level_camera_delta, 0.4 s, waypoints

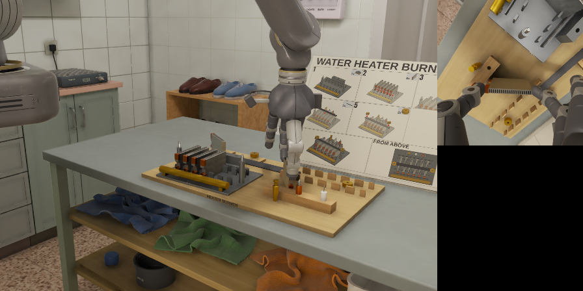R 159 310 934, 0 100 2, 0 -2 100, 87, tips 0 -59 176, 30 113 166, 0 51 178, -30 113 166. Base. Camera 389, 0 28 96, 100 -1 0

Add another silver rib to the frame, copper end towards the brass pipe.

R476438508500519500485t500513500i500488507m500481498r500487508 B500500500
